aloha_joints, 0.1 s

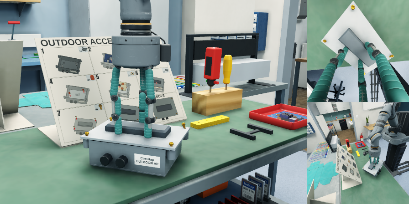R joints -58 30 37 99 -13 50 160, 483 320 94, 0 1 -100, 57 -82 0, 62. Torso joints 800. Camera -75 696 314, 77 -59 -24, -60 -80 1
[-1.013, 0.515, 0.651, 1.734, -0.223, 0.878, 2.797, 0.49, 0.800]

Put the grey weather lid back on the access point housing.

[-1.011, 0.515, 0.655, 1.732, -0.223, 0.876, 2.797, 0.63, 0.800]
